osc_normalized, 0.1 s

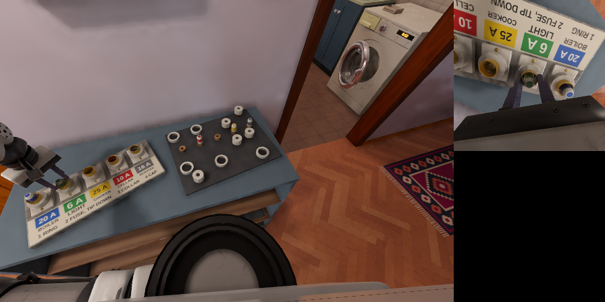R 552 530 881, -1 0 -100, -89 45 0, 33. Base. Camera 244 -5 1418, 60 -4 -80, -6 -100 0

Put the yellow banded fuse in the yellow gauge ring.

[0.000, 0.000, 0.050, 0.000, 0.000, 0.000, 0.40, 0.000, 0.000, 0.000]
